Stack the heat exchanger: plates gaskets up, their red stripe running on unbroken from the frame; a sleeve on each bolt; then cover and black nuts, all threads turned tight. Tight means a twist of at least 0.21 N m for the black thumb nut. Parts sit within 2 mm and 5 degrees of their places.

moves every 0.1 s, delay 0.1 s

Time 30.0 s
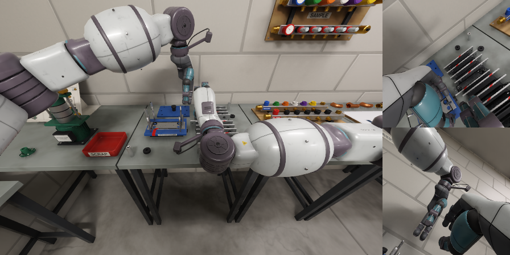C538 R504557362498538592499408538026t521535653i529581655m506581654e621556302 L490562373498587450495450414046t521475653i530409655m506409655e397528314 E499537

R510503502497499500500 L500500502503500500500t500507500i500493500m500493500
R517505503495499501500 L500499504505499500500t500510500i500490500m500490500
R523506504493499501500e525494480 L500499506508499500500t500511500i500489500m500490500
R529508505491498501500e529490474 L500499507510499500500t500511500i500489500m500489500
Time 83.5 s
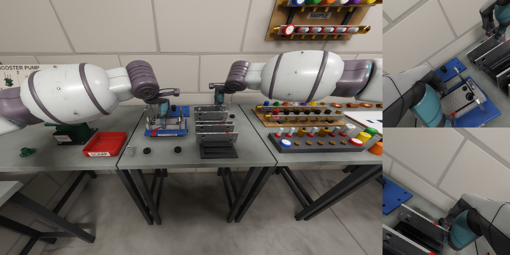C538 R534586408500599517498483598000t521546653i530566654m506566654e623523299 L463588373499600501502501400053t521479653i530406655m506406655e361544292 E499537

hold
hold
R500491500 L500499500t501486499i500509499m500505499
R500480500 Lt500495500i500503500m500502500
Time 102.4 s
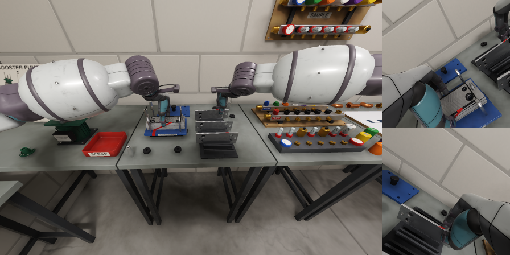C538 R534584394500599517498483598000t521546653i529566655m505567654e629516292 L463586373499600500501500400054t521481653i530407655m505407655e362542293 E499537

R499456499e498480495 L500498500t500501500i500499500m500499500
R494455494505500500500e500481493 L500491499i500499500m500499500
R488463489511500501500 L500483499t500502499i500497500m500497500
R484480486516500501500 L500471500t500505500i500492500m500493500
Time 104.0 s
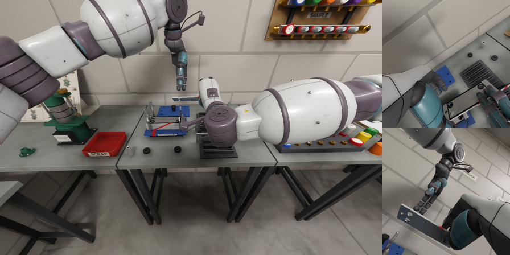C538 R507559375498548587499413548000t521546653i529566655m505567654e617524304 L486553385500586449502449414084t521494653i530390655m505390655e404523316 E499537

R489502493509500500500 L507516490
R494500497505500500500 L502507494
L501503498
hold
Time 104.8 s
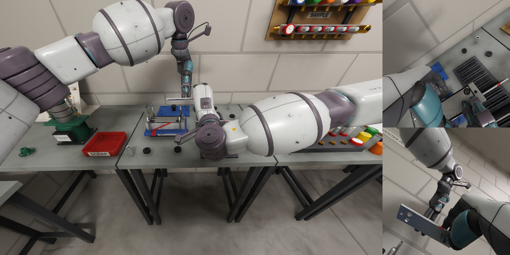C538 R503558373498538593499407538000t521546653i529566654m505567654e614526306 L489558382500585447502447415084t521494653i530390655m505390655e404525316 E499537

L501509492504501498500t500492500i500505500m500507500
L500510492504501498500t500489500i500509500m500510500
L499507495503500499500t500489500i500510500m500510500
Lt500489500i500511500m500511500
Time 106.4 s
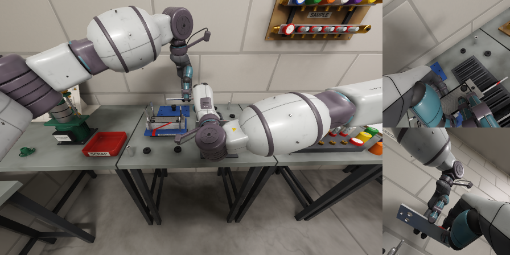C538 R503558372498538593499407538000t521546653i529566655m506567654e614526306 L489562379502588452500452412052t522479653i530406655m505406655e399528315 E499537

Rm500501500 Li500511498
R500499499t500499500m500501500 Lt501484498
R502495492t500499500i500501500m500501500
R506491485t500497500i500503500m500503500
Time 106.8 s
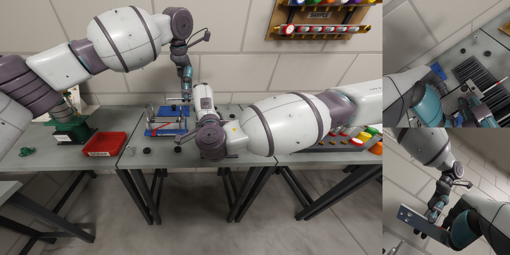C538 R503558372498538593499407538004t521544653i529568655m506569654e614526306 L490562379502588452500452412053t522480653i530407654m505407654e399528315 E499537

R519490484t500493500i500509500m500507500e520493485 Lt501481497
R532492486498500500500t501491500i500512500m500510500e533492474
R536498488492500500500t501492500i500510500m500509500e537492469 L498500499502500500500
R532505490486500500500t500496500e535492468 L494500498504500500500e488499495
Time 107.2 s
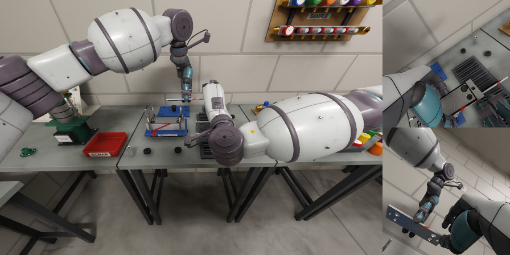C538 R513556366498540592499408540021t521537653i529578655m505577654e622525300 L489563379502588452500452412053t522480653i530407654m505407654e399529315 E499537

R522508491482500500500t500499500 L488503496506500500500
R513506491481500500500 L484497496509500500500
R511510490480500499500m500501500e513489482 L480502493510500501500
R511509492480500499500e513486482 L479500493512500501500
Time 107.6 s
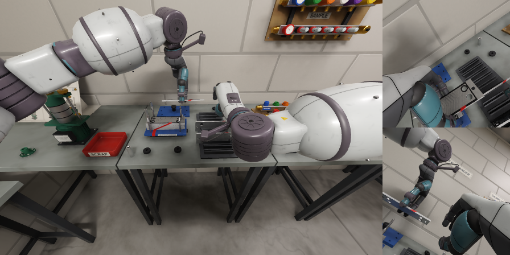C538 R522560361498563578499422563026t521534653i529581655m505581654e634521288 L484563378501592462500462408053t522480653i530407654m505407654e391528312 E499537

R512509492480500500500e511486482 L478501493512500501500
R512510492480500500500 L477502492512500501500
R512509492480500499500 L477502492513500501500
R512510492480500499500 L477503493513500501500
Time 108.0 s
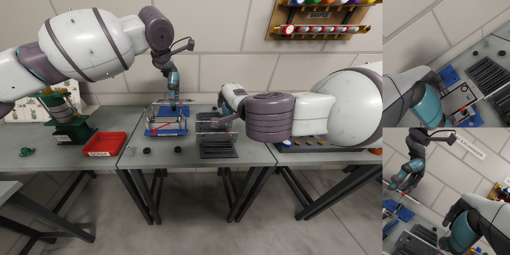C538 R527565356499583556498444583027t521534653i529581655m505582654e640516281 L474563375499598480501480402053t522480653i530407654m505407654e378529305 E499537

R512510493481501500500e508501490 L478509493512500501500
R512511493481501500500e507507493 L480515493511499501500
R511516494481500500500e506505494 L486521495508500501500
R509521494483500500500e504501496 L492523498504500500500
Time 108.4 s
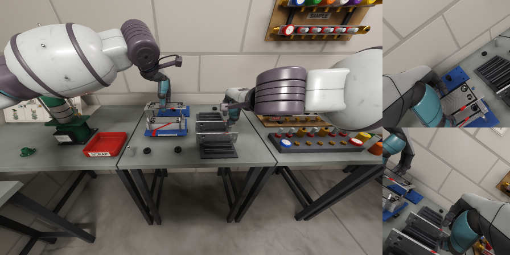C538 R533572352499596527498473596027t521534653i529581655m505582654e644517275 L464570373498600499501499400053t522480653i530407654m505407654e364534295 E499537

R507522496489500499500 L497520499501500500500
R503521498495500499500 L499513500
R501513500 L500507500
R500504500
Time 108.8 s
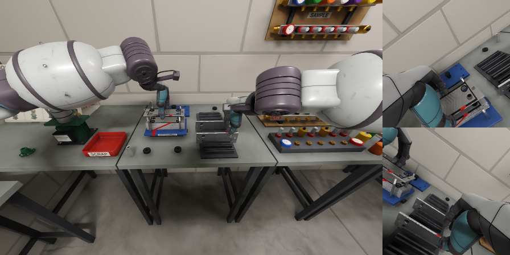C538 R535580350500599517498483599027t521534653i529581655m505582654e644518275 L464576373498600500501500400053t522480653i530407654m505407654e363537293 E499537

hold
hold
R501505501t500502500i501498500m500499500 L500503501499500499500e499498499
R501510502500499501500t500505500i501495500m500496500 L500508501
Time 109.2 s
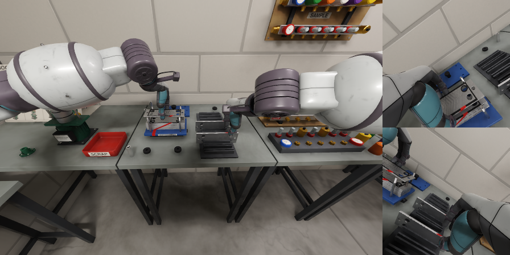C538 R535580350500599517498483599027t521534653i529581655m505582654e644519276 L464576373498600500501500400053t522480653i530407654m505407654e363538293 E499537

R501512502i500495500 L500510501499499499500
R501511500t500504500i500495500m500496500 L500510500
R500510500t500504500i500495500m500496500 L500509500
R500510500t500504500i500494500m500496500 L500510500
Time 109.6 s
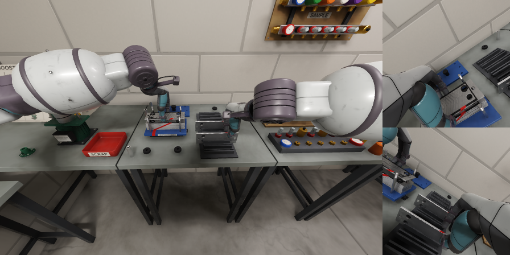C538 R535585350499599517498483599016t522540653i530575655m505577654e645521276 L463581373499600499502499400053t522480653i530407654m505407654e362539293 E499537

R500508500t500504500i500494500m500495500 L500510500
R500506500t500504500i500494500m500495500e499500501 L500509500
R500504500t500504500i500494500m500495500e498497501 L500505500
Rt500504500m500495500e500498500
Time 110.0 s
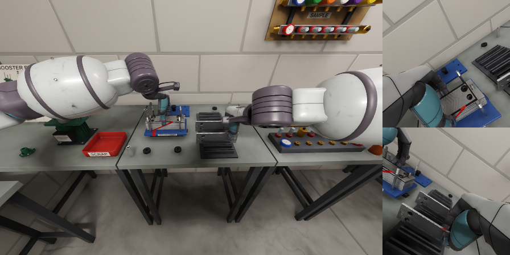C538 R535588350499599517498483599005t522544653i530568655m505571654e645523276 L464585373499600499502499400053t522480653i530407654m505407654e362541293 E499537

Rt500499500i500499499m500495500
R500499500t500502499i500496499m501500500
R500498500t500508498i500493498m500500499
R500495500t501514496i499490497m500499499
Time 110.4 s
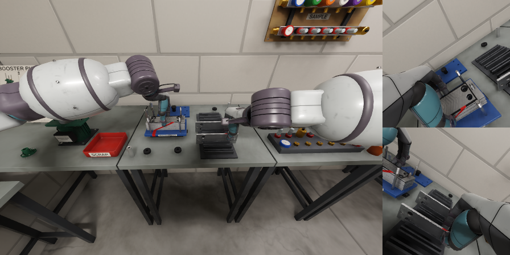C538 R535589351499599517498483599002t522545653i530566655m506568654e644523277 L464586373499600499502499400053t522480653i530407654m505407654e362542293 E499537

R500494500t501516495i499489496m500497498
R500493500
R500495500i499488495m500496498
hold
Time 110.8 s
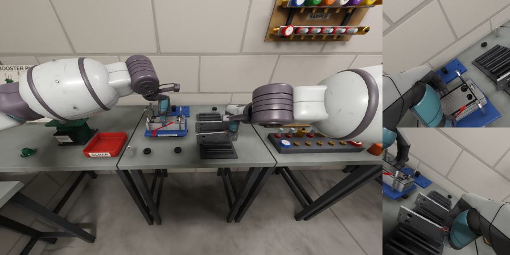C538 R535587351499599517498483599000t521546653i530566655m506567653e645522276 L464586373499600499502499400053t522480653i530407654m505407654e362542293 E499537

hold
R500490500 L500499500t501485498i499508499m500504499
R500478500 Lt500495500i500503500m500502500
R500463500e500484494 Lt500501500i500499500m500499500
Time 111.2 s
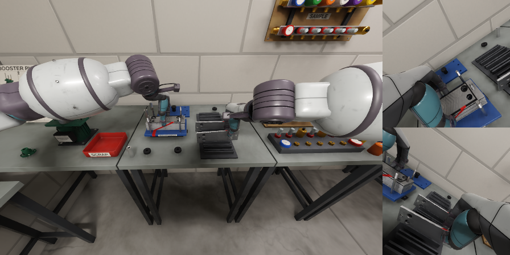C538 R535584351499599517498483599000t521546653i529565655m505567653e645522276 L463586373499600499502499400053t521480653i530407654m505406654e362542293 E499537

R499454500 L500498500
R495451501504500500500e498491499 L500492500i500499500m500499500
R490456503509500500500e497497504 L500482500t500501500i500499500m500499500
R486475505514500500500e493499509 L501472500t500503500i500497500m500497500
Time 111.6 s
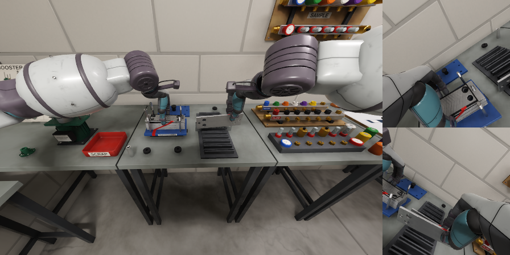C538 R534563351499598521498479598000t521546653i529565655m505567653e645515274 L464582373499600499502499400057t521482653i530405655m505405655e362541293 E499537

R481492507518500500500e490502514 L503464501498500500500t500506500i500493500m500493500
R479501507519500501500e488506518 L509460505493500500500t500508500i500491500m500490500e516476513
R479503507519500501500e486509521 L516463508488500500500t500509500i500489500m500489500e526474520
R479502508520500501500e483511523 L521469510486500500500t500507500i500491500m500492500
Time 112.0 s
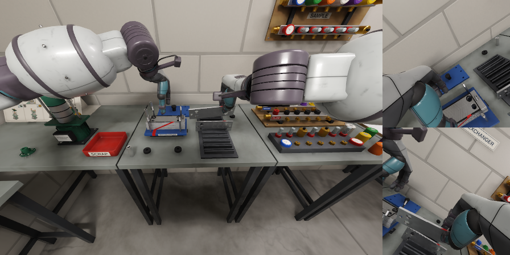C538 R524559356499587549498451587000t521546653i529565655m505567653e639517282 L467565374500599489502489401075t521490653i530395655m505395655e369531298 E499537

R479503508520500501500e480514525 L523477511484500500500
R478503507520500500500e480515526 L524479511483500500500
R479503508520500500500e478514527 L524480511483500500500
R479503508520500501500 L525481510484500500500
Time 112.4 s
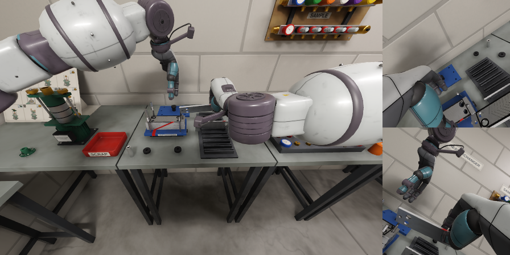C538 R516559359499572569498431572000t521546653i529565655m505567654e633521290 L476556377500595468502468405084t521494653i530390655m505391655e382525306 E499537

R479503508520500501500 L525485508485500500500
R480504508519500500500e475516524 L523500499488500500500
R481504508518500500500e474514522 L520515490492500500500
R484503506515500500500e480512517 L513520488496500500500
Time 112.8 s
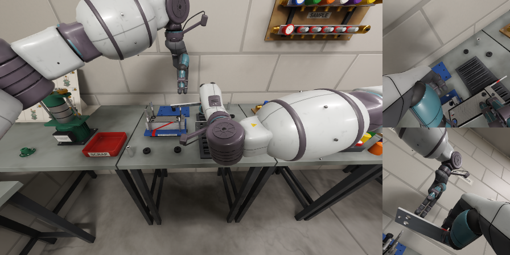C538 R506559364498547588499412547000t520546653i529565655m505568654e619529303 L487554377500585448502448415084t521494653i530390655m505390655e400523315 E499537

R489502504510500501500e484507512 L507516490
R495501502505500501500e491504506 L503508494
hold
R500499500
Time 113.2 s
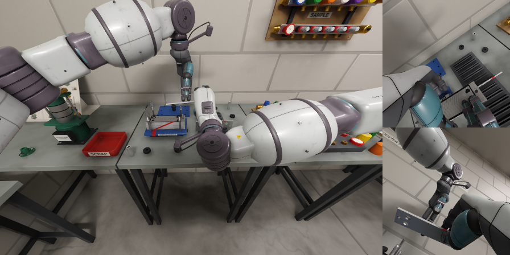C538 R504559365498538592500408538000t520546653i529565655m505568654e616531306 L490558374500585447502447415084t521494653i530390655m505390655e400525315 E499537

hold
Rt503515495i500490496 L500501500t500498500i500502500m501502500
L500506497502500497500t500494500i500505500m501505500
L500510493504501494500t500491500i500508500m500508500
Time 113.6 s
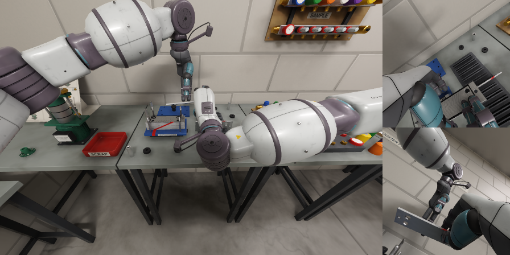C538 R504559365498538592500408538000t521546653i529565655m505568654e615531306 L490559374502586448501448414079t521492653i530392655m506393655e398526314 E499537

L499510492504501493500t500490500i500510500m500510500
L500507494503500495500t500489500i500511500m500511500
L500504497502500497500t500490500i500510500m500505500
L501502499t500498500i500505500m500505500
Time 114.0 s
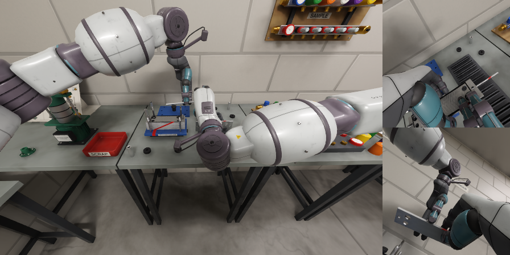C538 R504559365498538592500408538000t521546653i530565655m505568654e616531306 L490562372507588452497453412056t521480653i530404655m506404655e392531312 E499537

Lt500499500m500502500
Lt501488498i500509499m500505499
Lt502476495i499515497m500508498
Lt502473494i499517496m500509497
